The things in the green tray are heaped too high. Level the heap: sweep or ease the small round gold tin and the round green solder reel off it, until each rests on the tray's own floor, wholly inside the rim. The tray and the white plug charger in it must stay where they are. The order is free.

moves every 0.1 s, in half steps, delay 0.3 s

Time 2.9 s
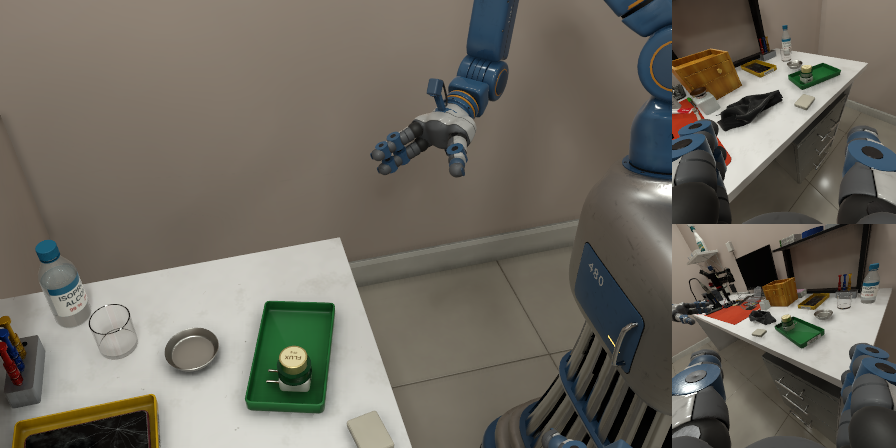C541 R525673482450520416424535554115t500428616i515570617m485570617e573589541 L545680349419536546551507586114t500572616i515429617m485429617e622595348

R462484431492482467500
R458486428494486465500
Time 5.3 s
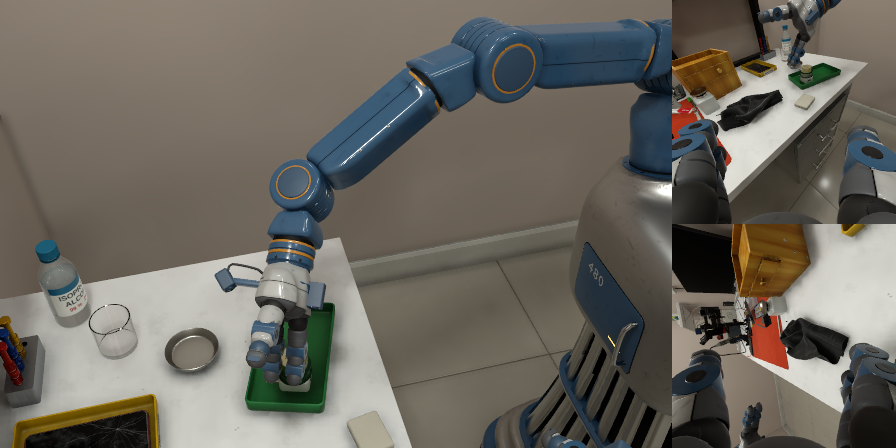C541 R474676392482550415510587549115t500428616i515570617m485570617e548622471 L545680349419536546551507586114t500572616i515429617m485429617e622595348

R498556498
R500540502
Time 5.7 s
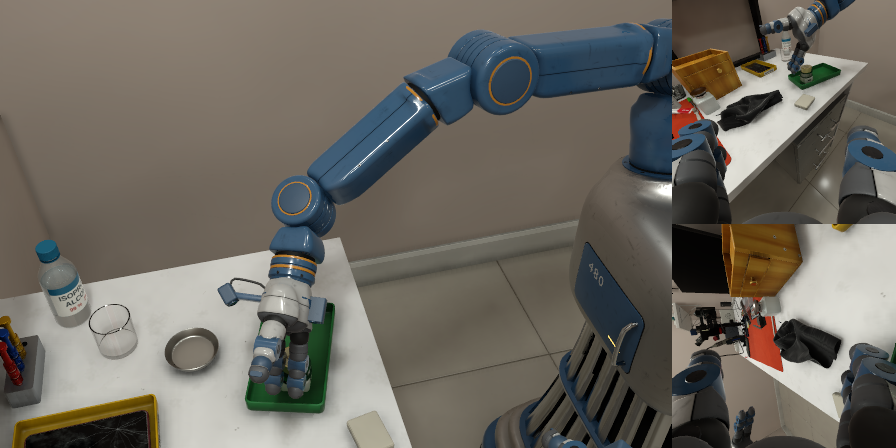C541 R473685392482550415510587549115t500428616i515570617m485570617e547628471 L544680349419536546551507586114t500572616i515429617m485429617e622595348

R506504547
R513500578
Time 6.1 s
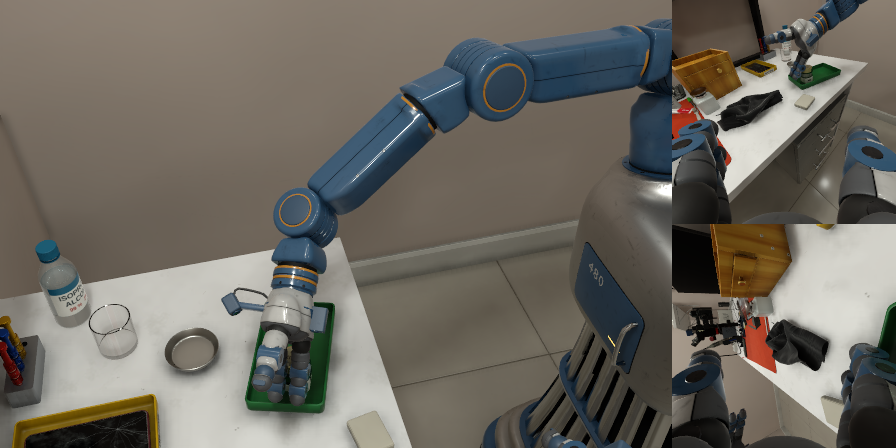C541 R474689399481550415510587549115t500428616i515570617m485570617e546627475 L545680349419536546551507586114t500572616i515429617m485429617e622595348

R510468554
R504440517
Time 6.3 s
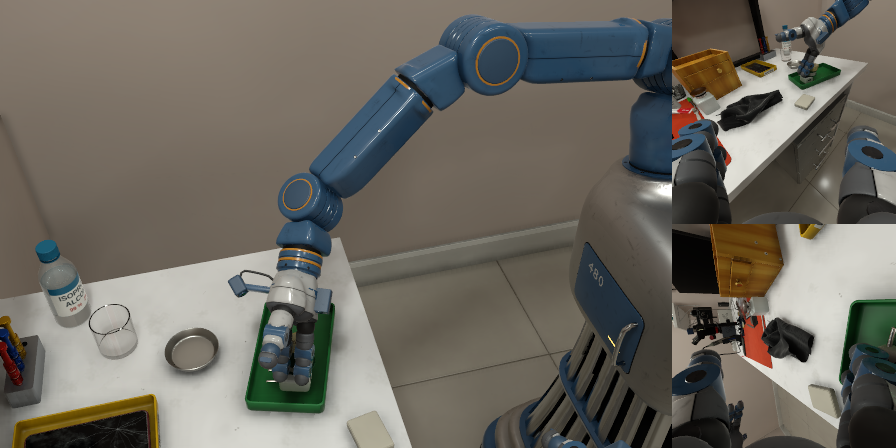C541 R476689409481550415511587549115t500428616i515570618m485570617e545621482 L545680349419536546551507586114t500572616i515429617m485429617e622595348

R503432504
R503440504
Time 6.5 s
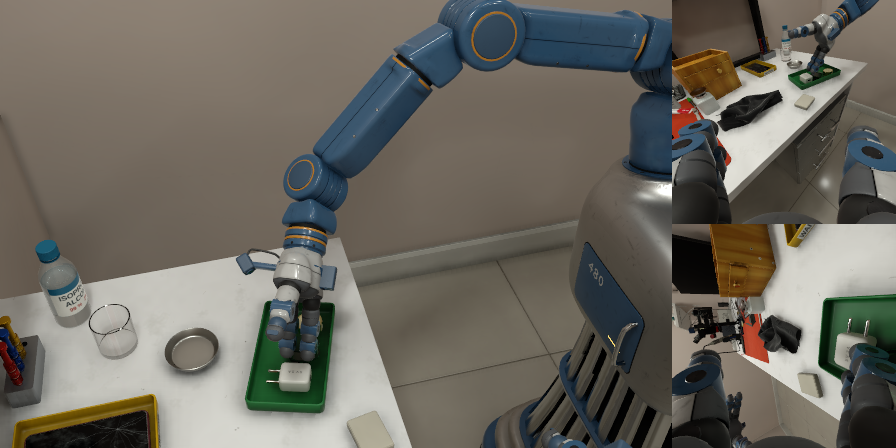C541 R477686414482550415511587549115t500428616i515570617m485570617e545616487 L544680349419536546551507586114t500572616i515429617m485429617e622595348

R502464504
R500488502
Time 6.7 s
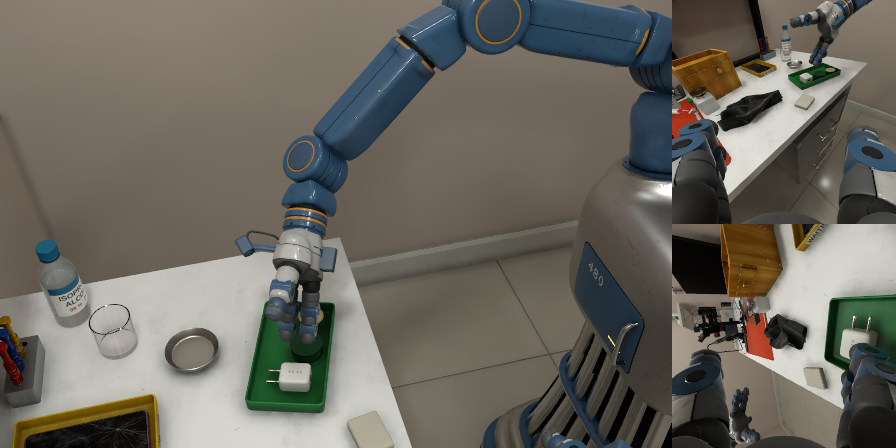C541 R477677414482550415511587549115t500428616i515570617m485570617e547611487 L545680349419535546551507586114t500572616i515429617m485429617e622595348

hold
hold
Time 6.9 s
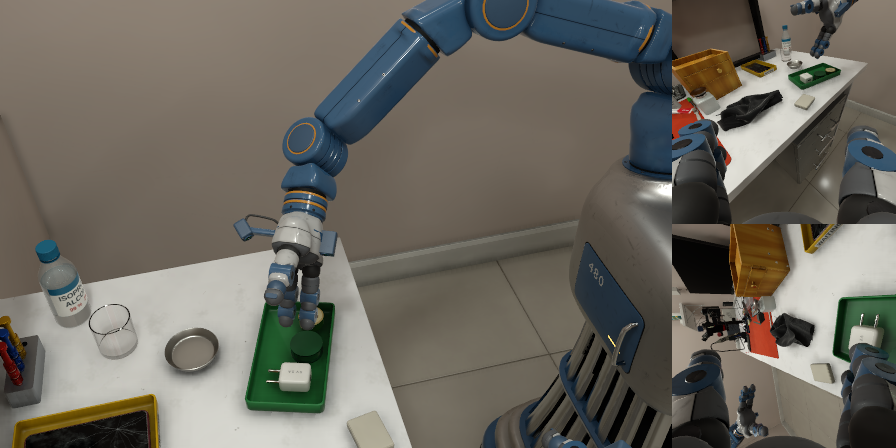C541 R477674415482550415511587549115t500428616i515570617m485570617e548608488 L545680349419536546551507586114t500572616i515429617m485429617e622595348

R510466515
R522434533
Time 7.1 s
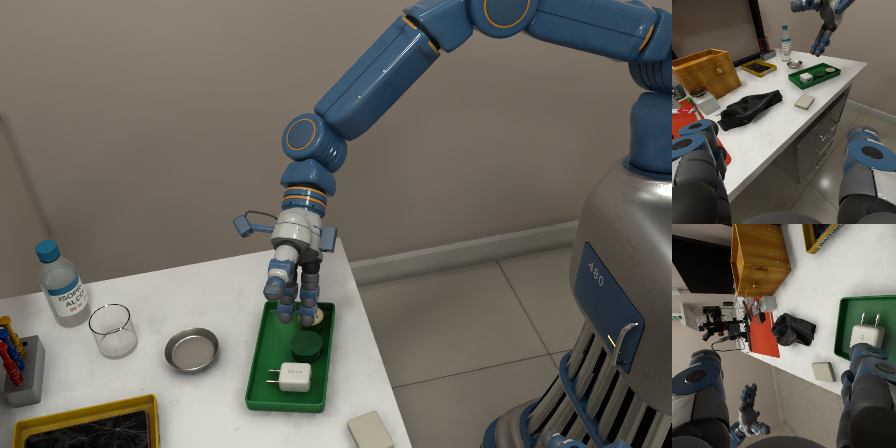C541 R477674415482550415511586549115t500428616i515570617m485570617e548608488 L545680349419536546551507586114t500572616i515429617m485429617e622595348

R535422546
R541426557
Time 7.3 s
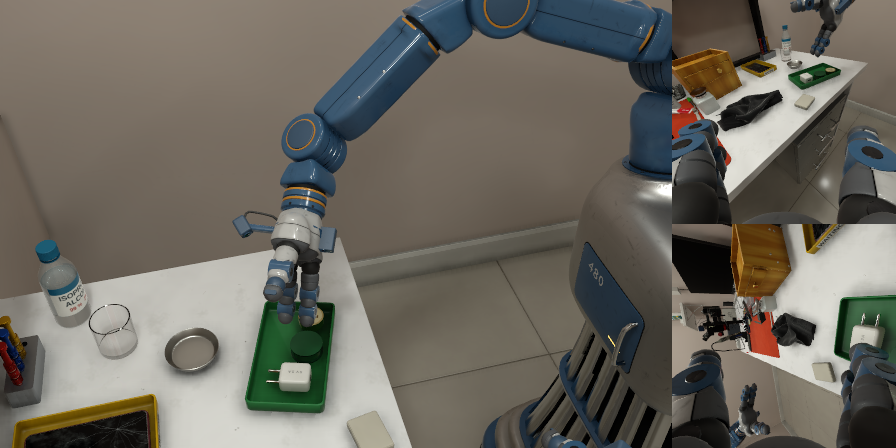C541 R478669417482550415511587549115t500428616i515570617m485570617e549605489 L544680349419536546551507586114t500572616i515429617m485429617e622595348

R546434568
R550444572
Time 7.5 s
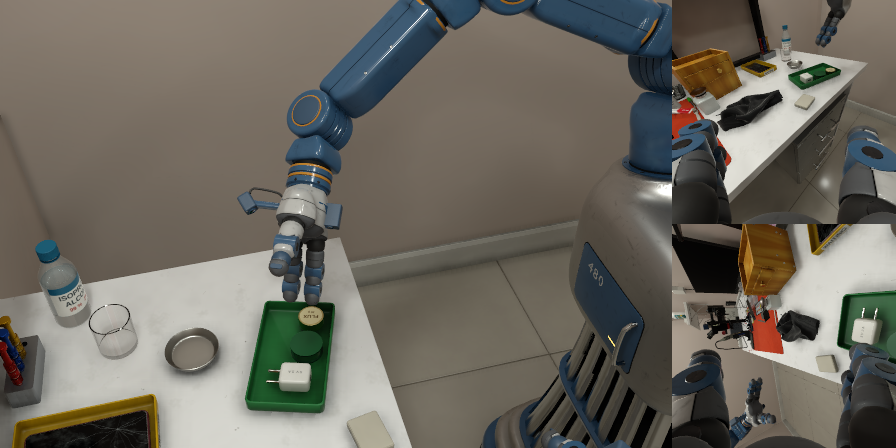C541 R481662421482550415511587549115t500428616i515570617m485570617e553597493 L545680349419535546551507586114t500572616i515429617m485429617e622595348

R546458566
R536474553
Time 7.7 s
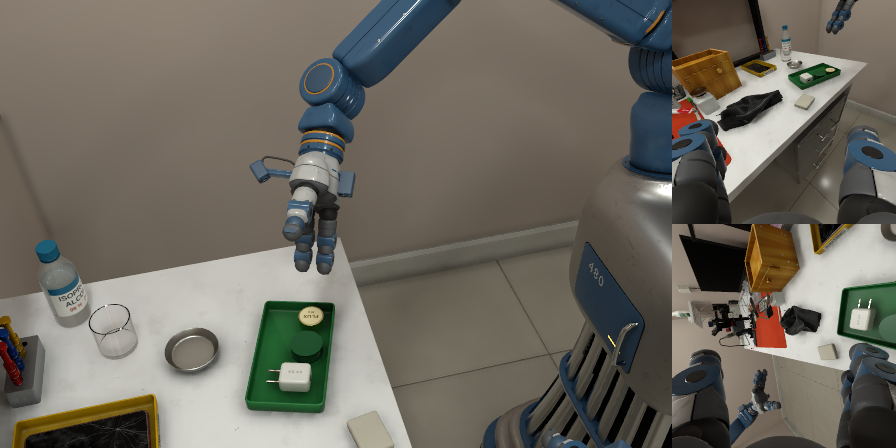C541 R486655428481550415511587549115t500428616i515570617m485570617e559589499 L544680349419536546551507586114t500572616i515429617m485429617e622595348

R519488528
hold
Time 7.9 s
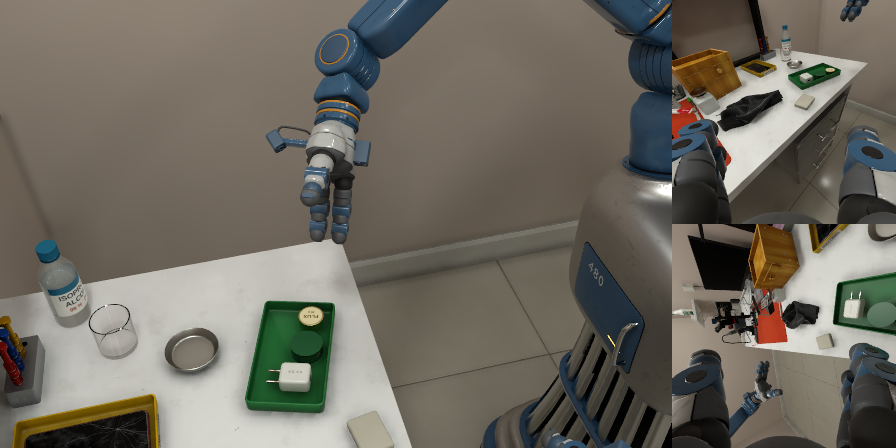C541 R493649437481550415511587549115t500428616i515570617m485570617e564583504 L545680349419535546551507586114t500572616i515429617m485429617e622595348

R502500500
hold
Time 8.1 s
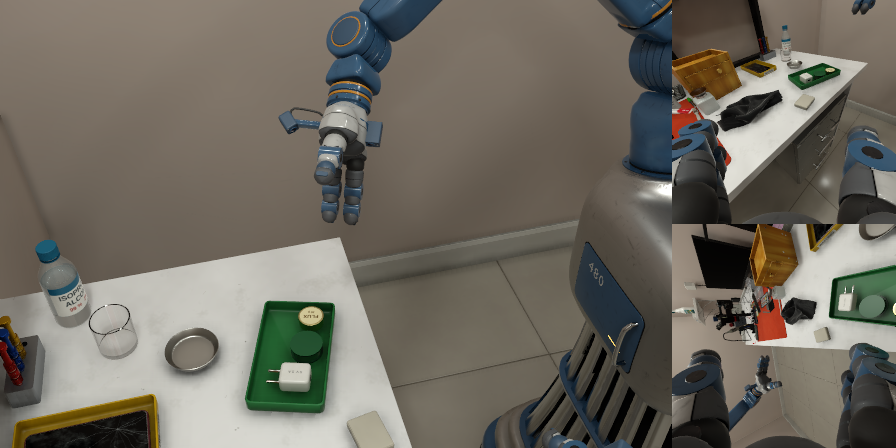C541 R494648439481550415511587549115t500428616i515570617m485570617e566581507 L545680349419535546551507586114t500572616i515429617m485429617e622595348

hold
hold
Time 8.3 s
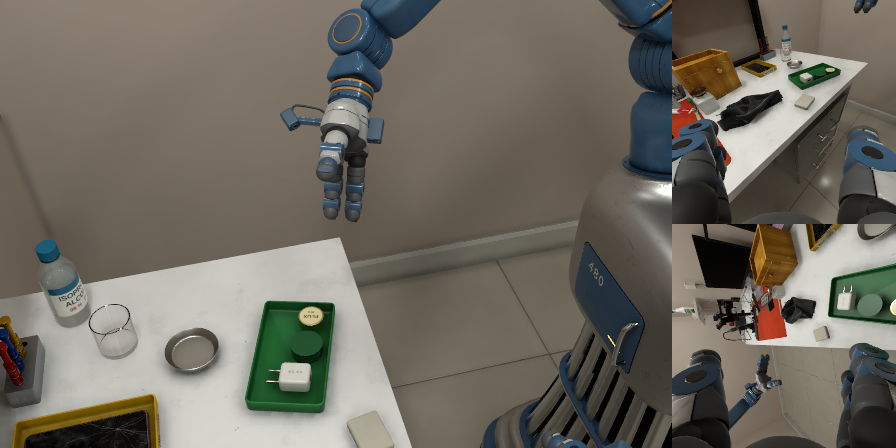C541 R494648439482550415511587549115t500428616i515570617m485570617e566581507 L545680349419536546551507586114t500572616i515429617m485429617e622595348

hold
hold
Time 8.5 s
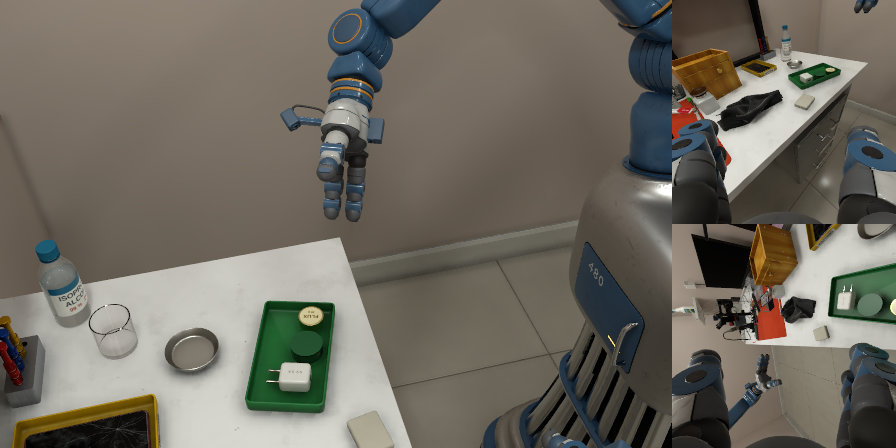C541 R494648439482550415511587549115t500428616i515570617m485570617e566581507 L545680349419536546551507586114t500572616i515429617m485429617e622595348

hold
hold
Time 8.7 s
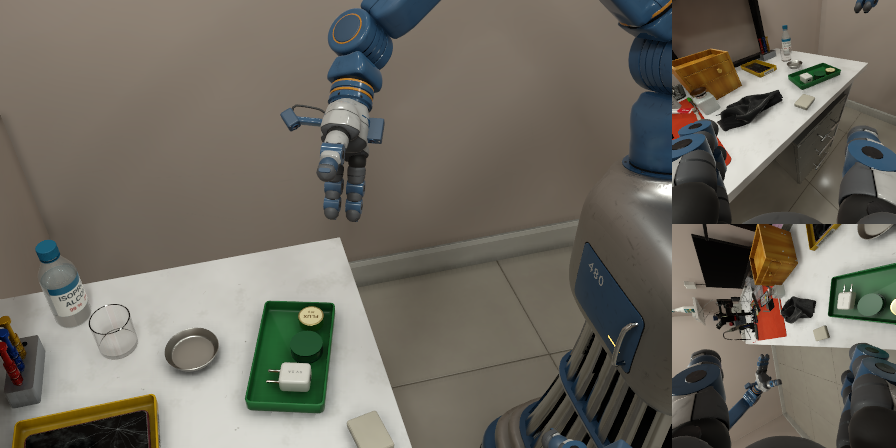C541 R494648439482550415511587549115t500428616i515570617m485570617e566581507 L545680349419536546551507586114t500572616i515429617m485429617e622595348

hold
hold
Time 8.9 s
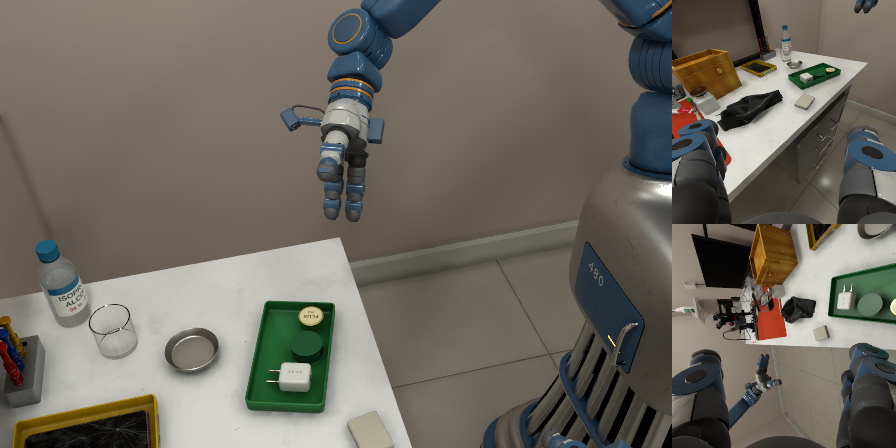C541 R494648439482550415511587549115t500428616i515570617m485570617e566581507 L545680349419536546551507586114t500572616i515429617m485429617e622595348

done
